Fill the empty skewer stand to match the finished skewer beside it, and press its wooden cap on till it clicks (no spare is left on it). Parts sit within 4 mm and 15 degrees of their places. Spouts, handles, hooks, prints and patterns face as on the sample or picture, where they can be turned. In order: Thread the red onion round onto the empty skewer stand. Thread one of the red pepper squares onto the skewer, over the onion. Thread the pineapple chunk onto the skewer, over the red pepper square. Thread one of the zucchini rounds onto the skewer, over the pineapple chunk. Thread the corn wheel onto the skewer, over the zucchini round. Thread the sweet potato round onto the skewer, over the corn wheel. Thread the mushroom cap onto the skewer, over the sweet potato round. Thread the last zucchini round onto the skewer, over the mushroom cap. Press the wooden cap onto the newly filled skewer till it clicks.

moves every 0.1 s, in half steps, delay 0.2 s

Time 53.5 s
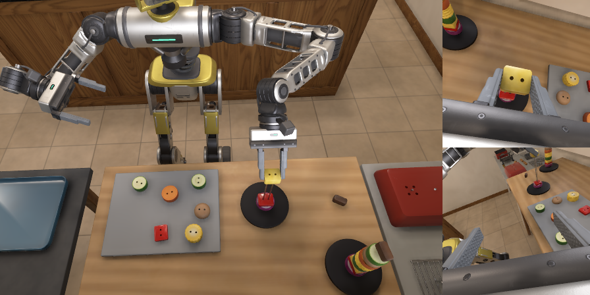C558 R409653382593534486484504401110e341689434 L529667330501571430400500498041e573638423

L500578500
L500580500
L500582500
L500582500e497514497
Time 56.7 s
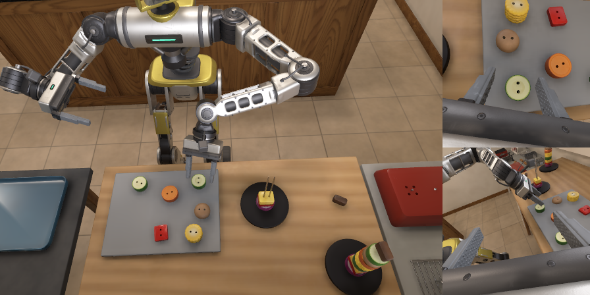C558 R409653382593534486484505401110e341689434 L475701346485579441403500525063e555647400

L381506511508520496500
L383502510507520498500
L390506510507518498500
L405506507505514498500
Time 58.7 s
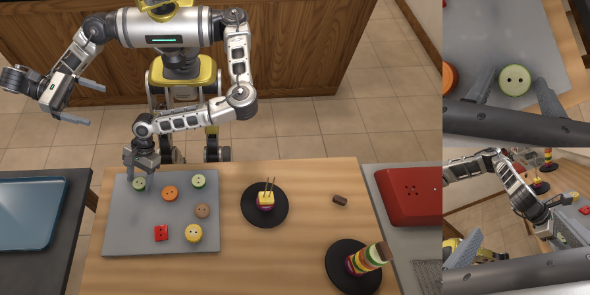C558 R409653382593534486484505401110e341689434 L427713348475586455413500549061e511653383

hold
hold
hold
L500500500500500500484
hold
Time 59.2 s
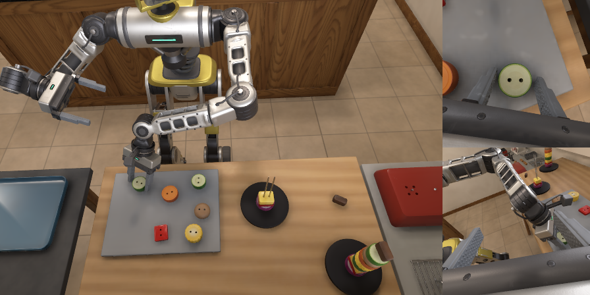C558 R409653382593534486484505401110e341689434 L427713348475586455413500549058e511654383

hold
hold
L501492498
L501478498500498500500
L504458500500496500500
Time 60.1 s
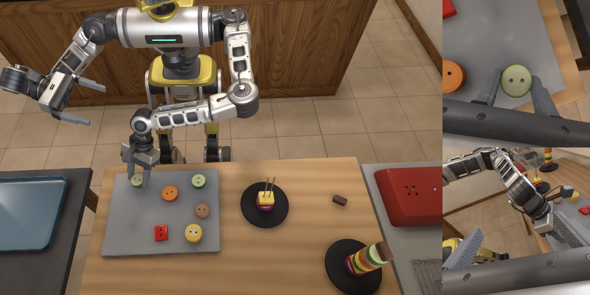C558 R409653382593534486484505401110e341689434 L428705348476586455411500546045e513650383

L604456496500490500500e590472521
L610458497500490500500e598476530
L612458497500490500500e595478538
L613458495500490500500e592478545
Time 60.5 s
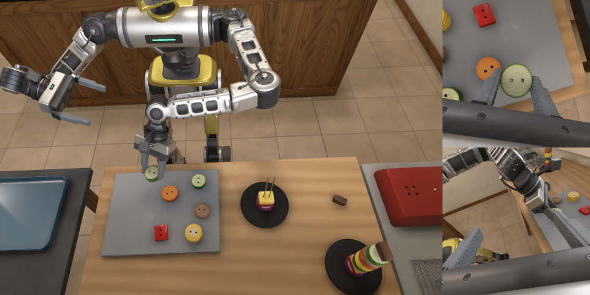C558 R409653382593534486484504401110e341689434 L446693347479586453409500541045e528643386

L612458497501490498500
L612458497501490498500
L612458497501490498500
L611458495500490500500
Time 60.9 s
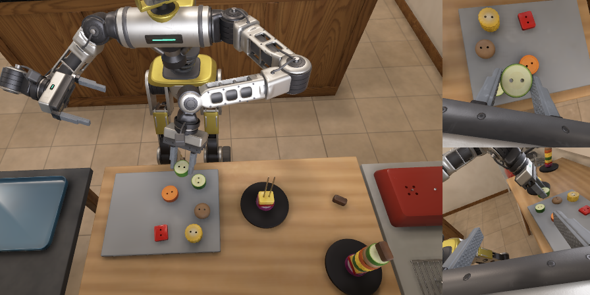C558 R409653382593534486484505401110e341689434 L469684346482586451406500534045e548639395

L611458495500490500500
L612458497500490500500
L612458497500490500500
L610458497501490498500e543496563
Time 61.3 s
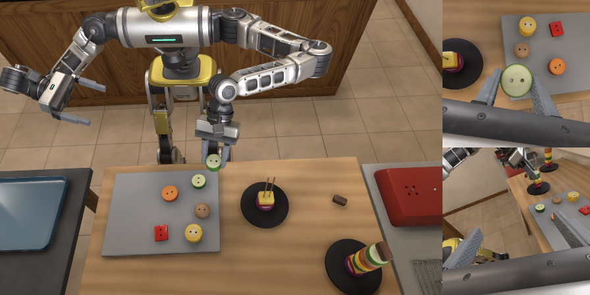C558 R409653382593534486484505401110e341689434 L493675346486586450404500527045e563638409

L608460496501490498500e534494558
L595464497500492500500
L578472497502492501500
L556478498
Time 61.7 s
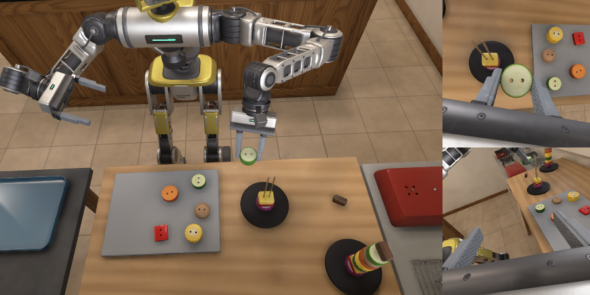C558 R409653382593534486484505401110e341689434 L517666345490586449402500520045e572637422

L533486497
L517494500498498499500
hold
hold
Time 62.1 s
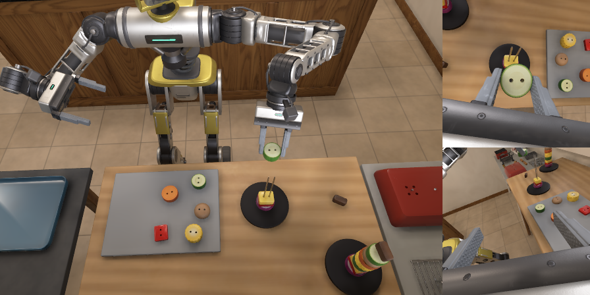C558 R409653382593534486484505401110e341689434 L530661345491586450401499517045e575637428

hold
L500500500
L501500498501500498495
L499500487
L495500473500500500500
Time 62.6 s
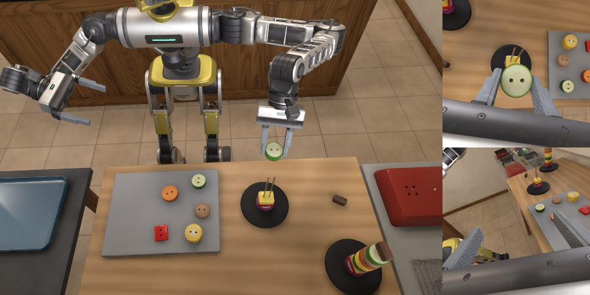C558 R409653382593534486484505401110e341689434 L530661345492586449401500516045e575638428

L494502459500500500504
L495504451
L493506450
L495508457
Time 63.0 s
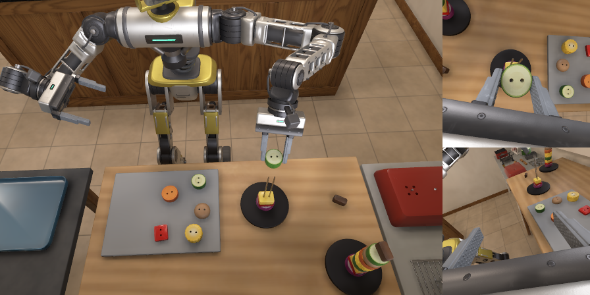C558 R409653382593534486484504401110e341689434 L530662338492586449401500516044e573637424

L496510471
L497512484
L498516493
L501520498
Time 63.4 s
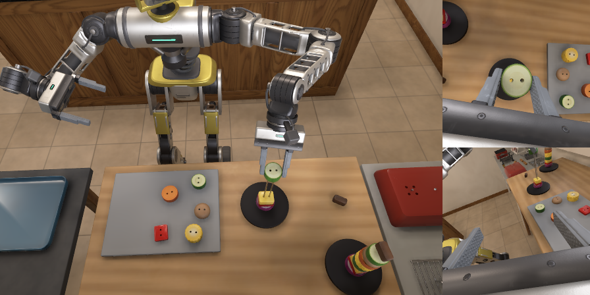C558 R409653382593534486484505401110e341689434 L529664331492586449401500516044e570637417

L500530500
L499540502
L502560501e507514509
L502580501e507516509
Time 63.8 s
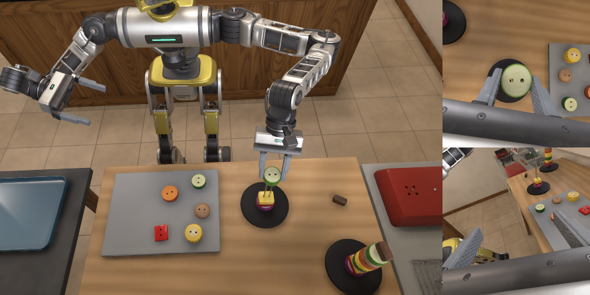C558 R409653382593534486484504401110e341689434 L528668330492585448401500516044e570638417

L500588500
L500588500
L500588500
L500584500
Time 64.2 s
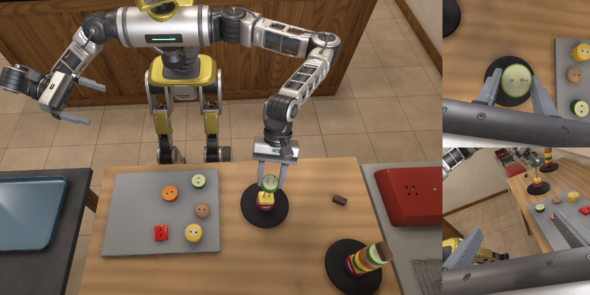C558 R409653382593534486484504401110e341689434 L528681330492585448401501516044e571641419

L502574501
L502562501
L500550500
L500542500
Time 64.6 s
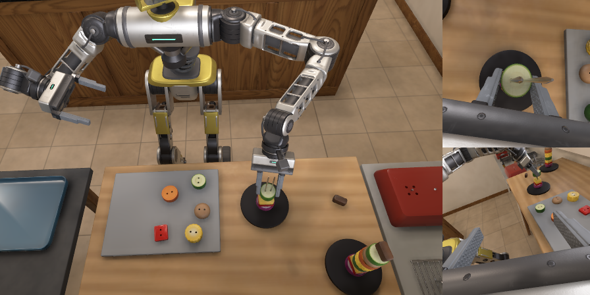C558 R409653382593534486484504401110e341689434 L529694330492585448401500516044e572646419

L500528500
hold
hold
L500508500502500501513
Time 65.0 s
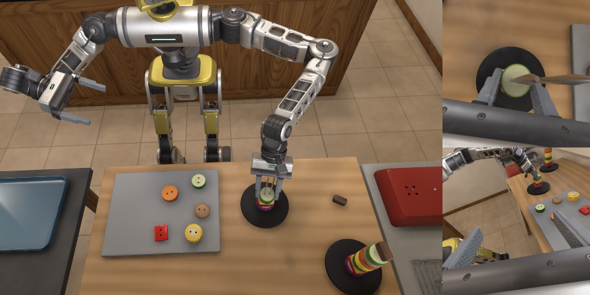C558 R409653382593534486484504401110e341689434 L529699330492585448401500516043e571647419

L500502500502500501519
L502498501
L500492504
L503492516
L503488527
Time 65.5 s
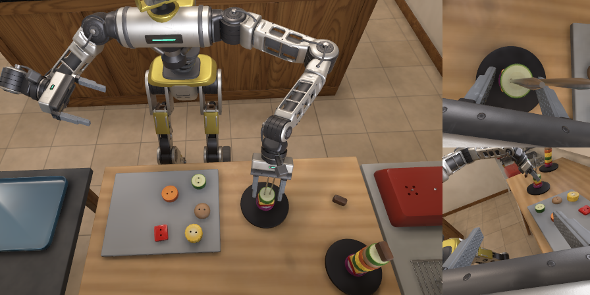C558 R409653382593534486484505401110e341689434 L529699330492586449401500516062e571647419

L502478546
L493472559
L453474544
Re500502500 L412480518502500501503e479488460
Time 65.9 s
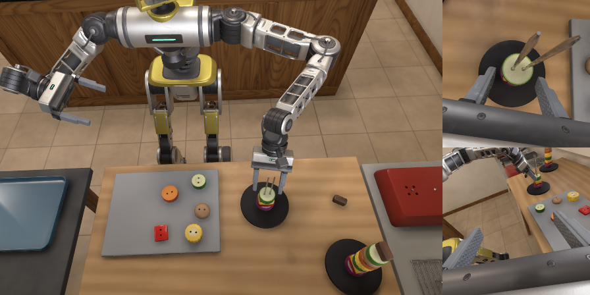C558 R409653382593534486484505401110e341689434 L529696336492586449401500516062e574647424

L388490492e461488428
L387498477e446490416
L396508459500502500500
L404518443
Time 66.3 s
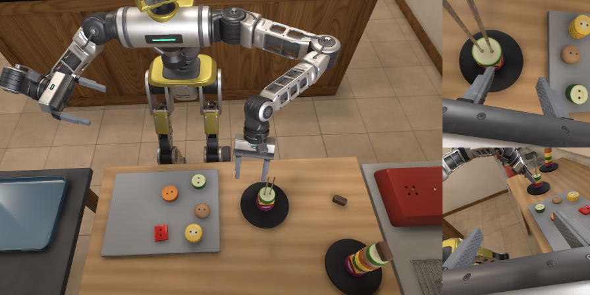C558 R409653382593534486484505401110e341689434 L514692341491586449401500516065e571645418

L413528429
L421532421500502500503
L428534419
L433532423
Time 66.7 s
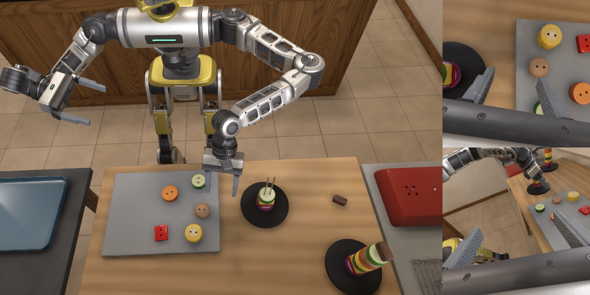C558 R409653382593534486484505401110e341689434 L493695330491586450401500517065e556645400

L445526437
L459520450
L474514467
L485508482
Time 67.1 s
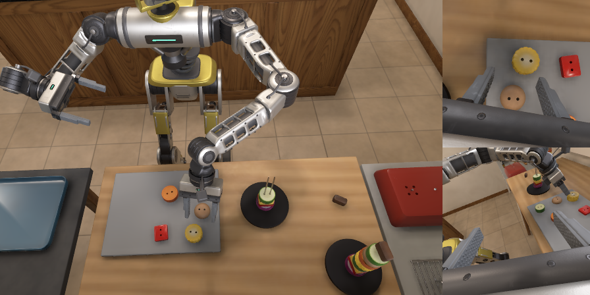C558 R409653382593534486484505401110e341689434 L479702314491586450402500518065e538649389

L495502492
L499500497
hold
hold
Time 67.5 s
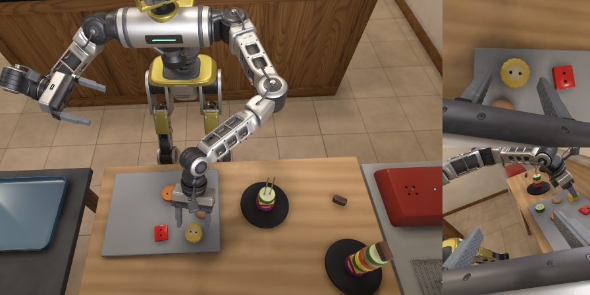C558 R409653382593534486484504401110e341689434 L475704309491586450402500518068e531651387

L500512494500502500497
L499522487500500500495
L497530486500500500500
L495532490
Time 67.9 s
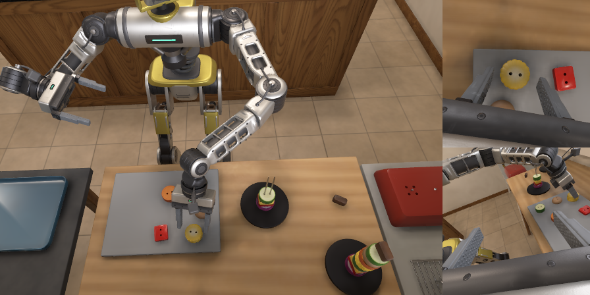C558 R409653382593534486484504401110e341689434 L475705309491586450402500518063e531651387

L498532493
L500524496
L500514500
L500504500500500500497
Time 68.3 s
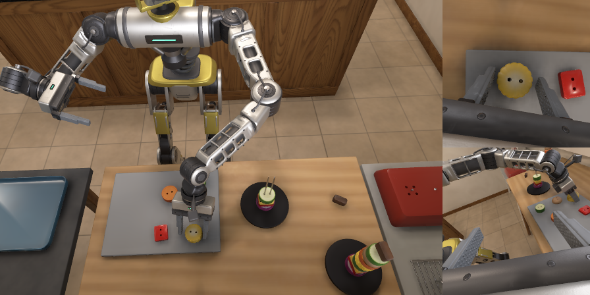C558 R409653382593534486484505401110e341689434 L474712306491586450402500518063e528654386

hold
hold
hold
hold
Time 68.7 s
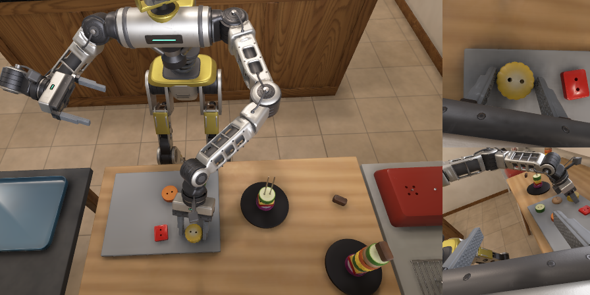C558 R409653382593534486484505401110e341689434 L474713306491586450402500518060e528655386

L500500500500500500484
hold
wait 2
L500492500500500500495
L500476500
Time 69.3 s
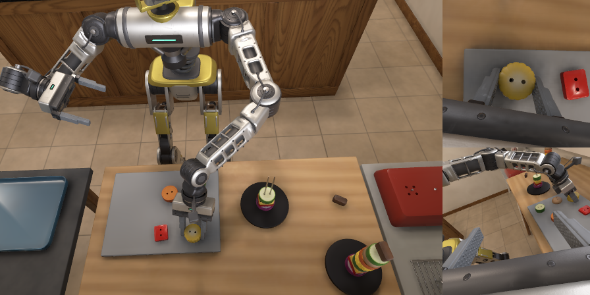C558 R409653382593534486484505401110e341689434 L474713306491586450402500518049e528655386

L506452502500498500500
L512432509500496500500
L530424522500496500500
L554430537500494500500e566458523
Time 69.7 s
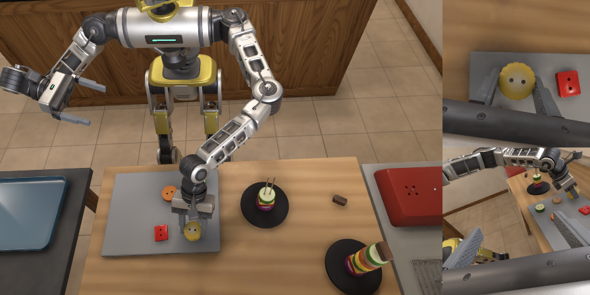C558 R409653382593534486484505401110e341689434 L475706307491586450401500517049e529653386

L575436552500494500500
L584438560500494500500
L589438563500494500500
L591436564502494501500
